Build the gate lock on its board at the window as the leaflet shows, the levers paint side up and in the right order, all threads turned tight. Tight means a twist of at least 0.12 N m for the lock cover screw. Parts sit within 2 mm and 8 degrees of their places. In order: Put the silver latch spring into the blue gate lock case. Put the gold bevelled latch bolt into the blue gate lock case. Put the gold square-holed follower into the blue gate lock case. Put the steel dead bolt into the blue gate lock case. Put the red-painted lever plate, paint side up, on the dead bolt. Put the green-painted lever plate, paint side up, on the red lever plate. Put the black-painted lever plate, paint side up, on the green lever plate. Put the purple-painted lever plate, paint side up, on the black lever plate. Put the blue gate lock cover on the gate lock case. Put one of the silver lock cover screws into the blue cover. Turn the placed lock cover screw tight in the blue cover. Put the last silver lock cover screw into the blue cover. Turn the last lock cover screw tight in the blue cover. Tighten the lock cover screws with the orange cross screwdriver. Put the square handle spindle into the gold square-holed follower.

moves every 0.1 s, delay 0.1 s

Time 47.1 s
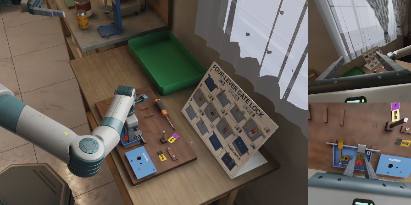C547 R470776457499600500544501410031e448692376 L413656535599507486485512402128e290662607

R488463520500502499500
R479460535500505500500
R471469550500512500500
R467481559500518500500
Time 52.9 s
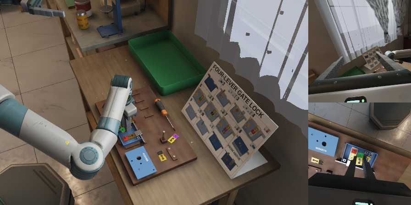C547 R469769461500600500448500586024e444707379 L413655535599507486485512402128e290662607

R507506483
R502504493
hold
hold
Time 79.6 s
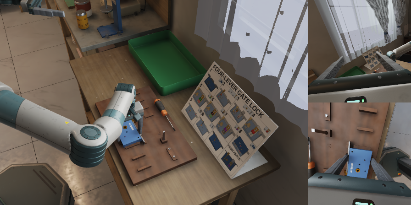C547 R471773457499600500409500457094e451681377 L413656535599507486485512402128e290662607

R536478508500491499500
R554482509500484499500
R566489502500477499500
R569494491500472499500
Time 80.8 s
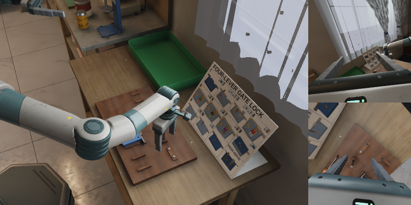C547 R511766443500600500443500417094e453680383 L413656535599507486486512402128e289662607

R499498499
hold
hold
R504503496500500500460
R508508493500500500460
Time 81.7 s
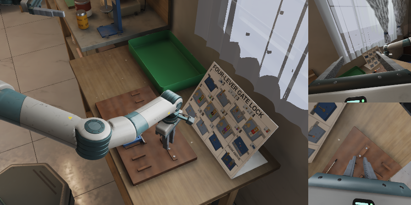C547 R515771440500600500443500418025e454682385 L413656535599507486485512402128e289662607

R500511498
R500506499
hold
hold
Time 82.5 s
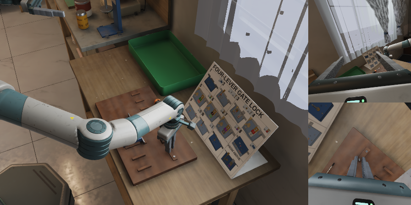C547 R515775440500600500443500417008e454683385 L413656535599507486485512402128e289662607

hold
R498498500
R498494500
R497489500
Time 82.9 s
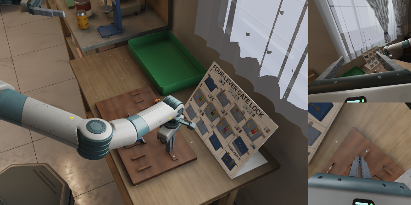C547 R515775440500600500444500417008e454683385 L413656535599507486485512402128e289662607

R490483504500498500500
R479479509500493500500
R462479516500479500500
R449482522500465500500
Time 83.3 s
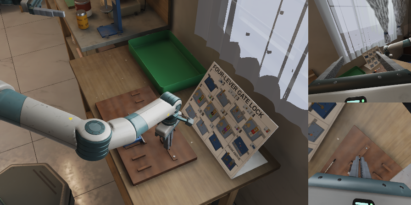C547 R512771441500600500447500415008e453682383 L413656535599507486485512402128e289662607

R443487524500452500500
R441491525500446501500
R443493524500442501500e499495496
R444495523500441501500
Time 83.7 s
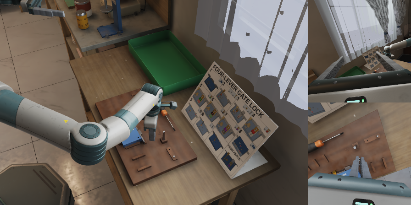C547 R495766449501600500495500400008e452679378 L413655535599507486485512402128e289662607

R445495523500440501500
R444496524500441501500
R441498525500442501500
R440501526500447501500
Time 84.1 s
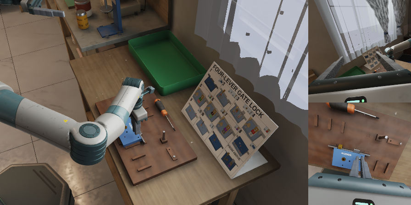C547 R475765458500600500565499424008e452679378 L413655535599507486485512402128e289662607

R445506523500458501500
R455510519500472501500
R471509512500485500500
R485506506
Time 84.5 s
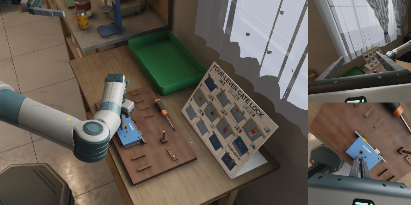C547 R460768464500600499589500454008e453682382 L413656535599507486485512402128e290662607

hold
hold
R498500500
hold
hold
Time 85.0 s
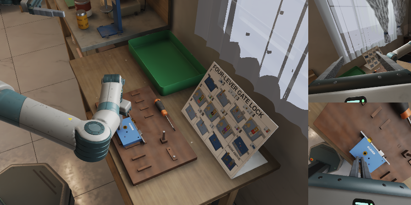C547 R459769465500600500590500456008e453682383 L413655535599507486485512402128e290662607

hold
R499499499
R499501499
R499502499
R499503500
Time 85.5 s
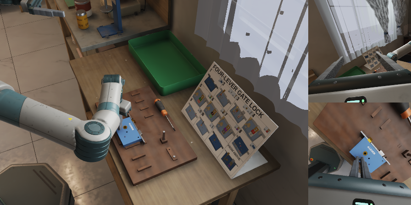C547 R459770465500600499590500456008e453682383 L413656535599507486485512402128e290662607

R499502500
R498503500
R498503500
R498503500
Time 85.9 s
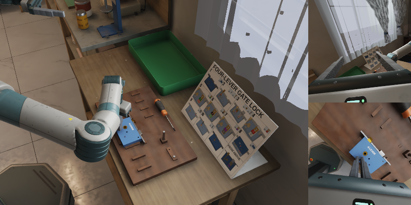C547 R459771465500600499590500456008e453683383 L413656535599507486485512402128e290662607

hold
R499500500501500500500
hold
hold
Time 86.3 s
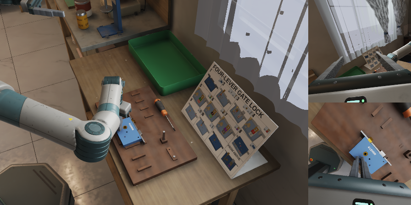C547 R458771465500600500590500456008e453683383 L413655535599507486485512402128e290662607

hold
R499500500500524500500e501499503
R499500500500547500500
R499500500499567500500
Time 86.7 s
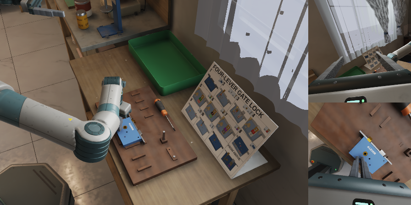C547 R458771465500600500584500446008e453683382 L413655535599507486485512402128e290662607

R499500500499574500500
R499500500500576501500
R499500500500577500500
R499500500500577500500
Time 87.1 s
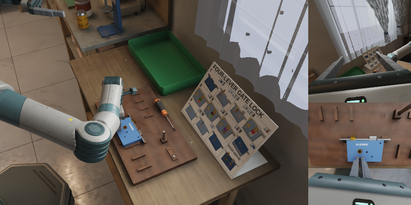C547 R459771465500600500509500400008e453684382 L413656535599507486485512402128e290662607

R499499500500577500500e500503502
R499499500500577500500
R499499501500577500500
R499499501500577500500
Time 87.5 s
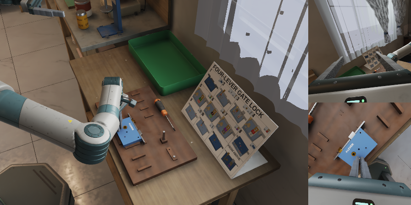C547 R458771464500600500430500428008e452685382 L413656535599507486485512402128e290662607

R499499501500576500500e501502504
R499499501500576500500
R499499501500576501500
R499499501500577501500
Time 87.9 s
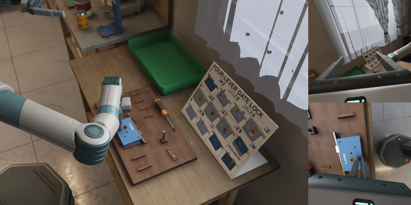C547 R458772464500600500400500505008e452685382 L413656535599507486485512402128e290662607

R499499501500577500500
R500499501500577500500
R500499501500576500500
R500499501500576500500
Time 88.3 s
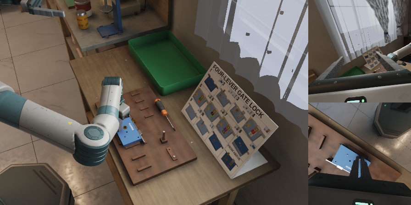C547 R458772464500600500439500579008e452687382 L413655535599507486486512402128e290662607

R500499501500577500500e500503502
R500499501500577500500
R500499501500577500500
R500499500500576500500
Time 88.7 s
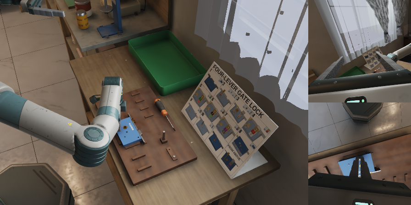C547 R458772465499600500509500600008e452687382 L413655535599507486485512402128e290662607

R500499500500576500500
R500499500500577500500e500503502
R500499500499573500500
R500499500499553500500
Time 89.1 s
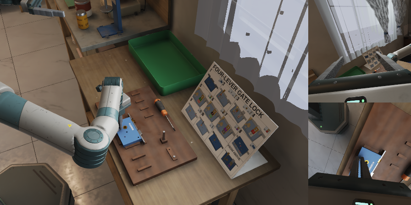C547 R458772465499600500581500559008e451689381 L413656535599507486485512402128e290662607

R500499500500530499500
hold
hold
hold
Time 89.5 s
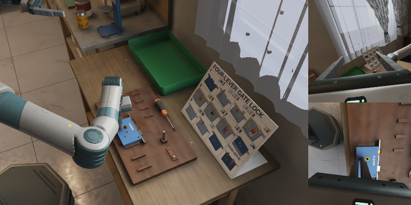C547 R458772465500600500596500526008e451689381 L413655535599507486485512402128e290662607

R500499500500500500500
hold
hold
hold
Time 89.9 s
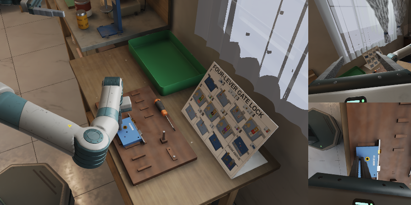C547 R458772465499600500597501526008e451689381 L413655535599507486485512402128e290662607

R500499500500476499510
R500499500500452499505
R499499500500433499500
R498499500500426500500
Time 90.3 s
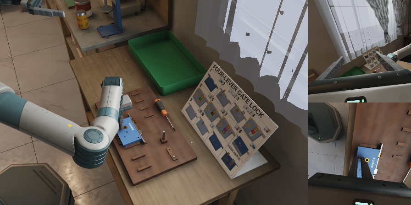C547 R459772465500600500585500553013e451689381 L413656535599507486485512402128e290662606

R498499500500425500500e502496502
R498499499500424500500
R499499500501425500500
R499499499500425500500
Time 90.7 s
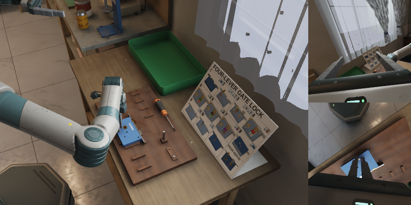C547 R459772465500600500518500598013e452688382 L413655535599507486485512402128e290662607

R499499500500425499500
R499499500500424499500
R498499500501424499500e502495503
R498498500501424500500
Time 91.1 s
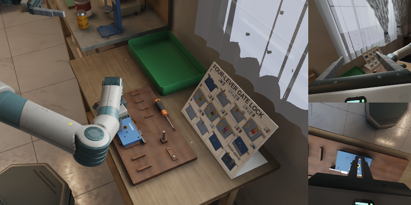C547 R459772465500600500430500572013e452687382 L413656535599507486485512402128e290662607

R499498500500424500500
R499498500500424500500
R499499500500425499500
R499499500501425499500
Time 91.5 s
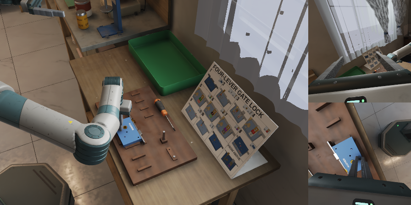C547 R458772465499600500400499495013e452685382 L413656535599507486485512402128e290662607

R499499500501425499500
R499499500500424499500
R499499500500424499500e502497503
R499499500500424500500
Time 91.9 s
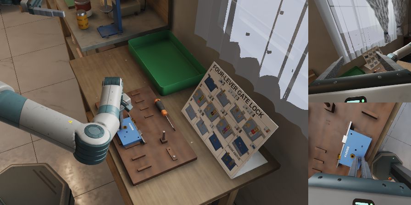C547 R459772465500600500437500422013e452685382 L413656535599507486485512402128e290662607

R498499500500425500500
R499499500501425500500
R498499500501425500500
R499499499501424500500e502494502
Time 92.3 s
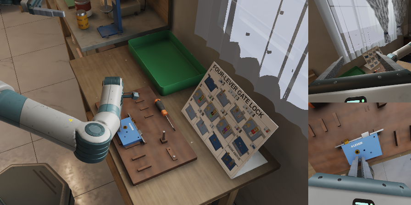C547 R459772465499600500516500401013e453684383 L413656535599507486485512402128e290662607

R499499500501424499500
R499499500501424499500
R498499500500425499500
R499498500500441500500
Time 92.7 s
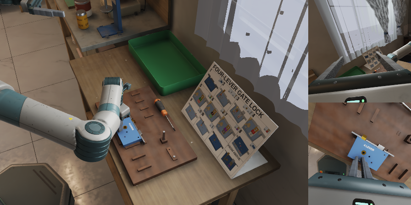C547 R459772465500600500579500439013e453682383 L413656535599507486485512402128e290662607

R499498500500464500500
R499499499
hold
hold
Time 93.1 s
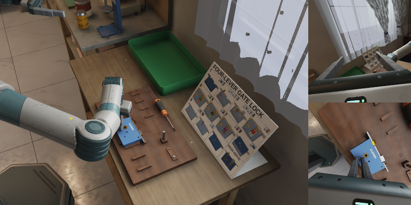C547 R459772465500600500597500476013e453682383 L413656535599507486485512402128e290662607

hold
R498499500500524500487
R498499500500548500500
R499499500499567500500
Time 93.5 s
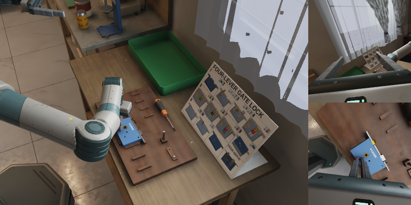C547 R458772465500600500591500458008e453683383 L413655535599507486485512402128e290662607

R499499500499573500500
R499499500499575500500e501502504
R499499500500576500500
R499499500500576500500
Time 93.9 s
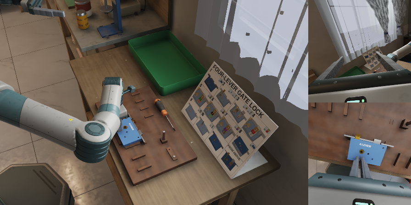C547 R459772465499600500530500405008e453683383 L413655535599507486485512402128e290662607

R499499500500576500500
R499499500499576500500
R499499500499576500500
R499499501499576500500
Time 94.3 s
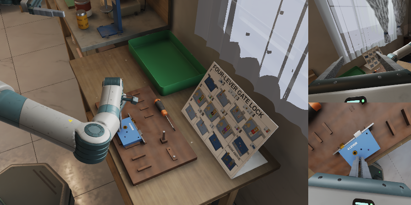C547 R459772464500600500448500414008e452685382 L413656535599507486485512402128e290662607

R499499501500576500500e500503501
R499499501500576500500
R499499501500576500500
R499499501500576500500
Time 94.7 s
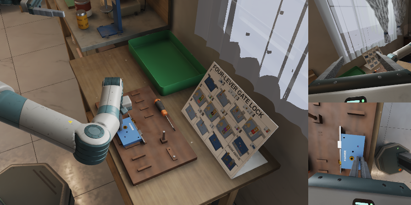C547 R458772464500600500402500482008e452686382 L413655535599507486485512402128e290662607

R499499501500576500500
R499499501500576500500e500503502
R499499501500576500500
R499499501500576500500
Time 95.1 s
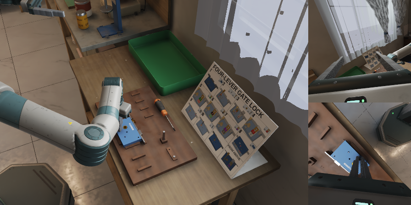C547 R458772464500600500422500562008e452687382 L413655535599507486486512402128e290662607

R499499501500576500500
R499499501500576500500
R499499501500576500500e500503501
R499499501500576500500
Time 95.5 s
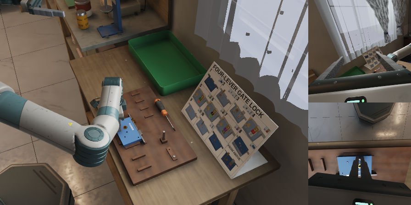C547 R458772465500600499484501599008e452688382 L413656535599507486485512402128e290662607

R499499500500576500500
R499499500500576500500
R499499500500576500500
R499499500500575500500e500502501
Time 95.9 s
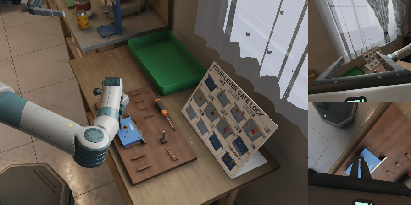C547 R458772465500600499572501570008e451689382 L413656535599507486485512402128e290662607

R499499500500559500500
R499499500500536500500
hold
hold
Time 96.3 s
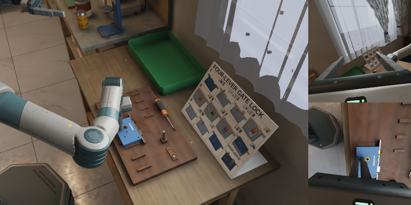C547 R458772465499600500597501525008e451689382 L413656535599507486485512402128e290662607

hold
hold
R499499500500477499510
R499499500501453499505
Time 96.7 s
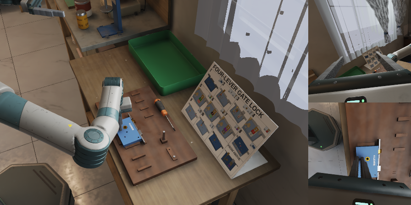C547 R458772465499600500597501525008e451689382 L413655535599507486485512402128e290662607

R499499500501433499500
R499499500500427500500
R499499500500425500500
R498499500500424500500
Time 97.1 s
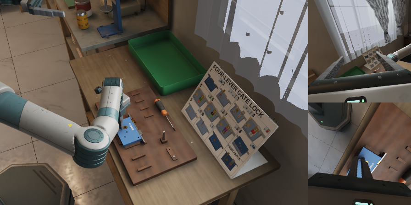C547 R459772465500600500558500581013e451689381 L413656535599507486485512402128e290662607

R499498500500424500500e502496502
R499498500500424499500
R499498500501425499500
R498499500501424500500
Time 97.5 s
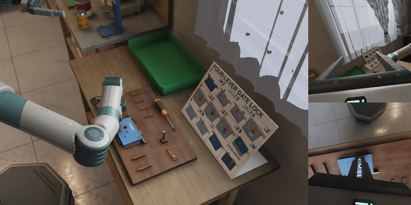C547 R459772465500600500468500595013e452687382 L413655535599507486485512402128e290662607

R498499500500424500500
R499499500500424499500e503495505
R499499500500424499500
R499499500500425499500
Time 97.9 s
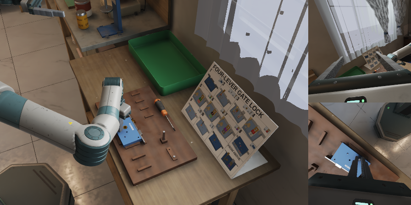C547 R459772465500600500412500548013e452687382 L413656535599507486485512402128e290662607

R498498500500425500500
R498498500500424500500
R499499500500424500500
R499499500501424500500
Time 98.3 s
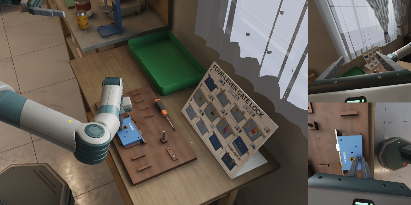C547 R458772465500600500406499466013e452685382 L413655535599507486485512402128e290662607

R499499500501424499500
R499499500501424499500
R499499500501424499500e502495503
R499499500500425500500
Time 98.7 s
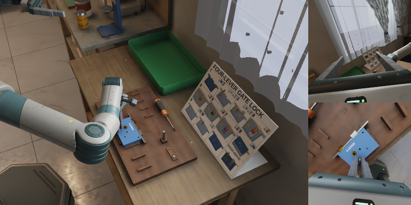C547 R459772465500600500474500404013e453685382 L413655535599507486485512402128e290662607

R499498500500425500500
R499498499500424500500
R499498500501424499500
R498499499501424500500
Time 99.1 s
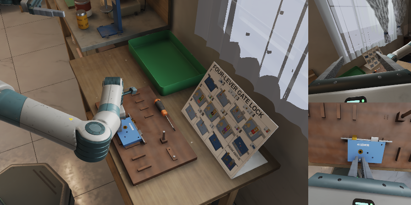C547 R459772465500600500555500416013e453683383 L413656535599507486485512402128e290662607

R498499500501425500500
R498499500500441500500
R499499500500464499500
hold
